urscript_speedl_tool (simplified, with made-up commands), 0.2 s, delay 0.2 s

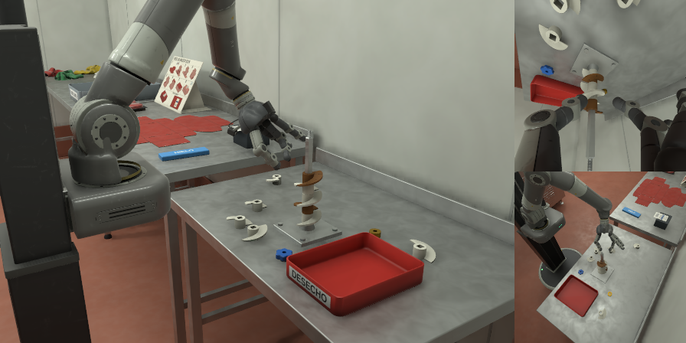R 59 409 1281, 52 82 -23, 48 -6 88, 44, tips 0 -35 176, 30 124 157, 0 33 178, -30 122 159. Camera 610, 0 33 94, 100 1 0

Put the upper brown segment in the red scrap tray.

speedl(in_tool([-0.085, -0.018, 0.124, 0.04, -0.04, 0.08]), a=5)
rq_move(180)
set_thumb([0.000, 0.000, 0.000])
set_index([0.000, 0.000, 0.000])
set_middle([0.000, 0.000, 0.000])
set_ring([0.000, 0.000, 0.000])
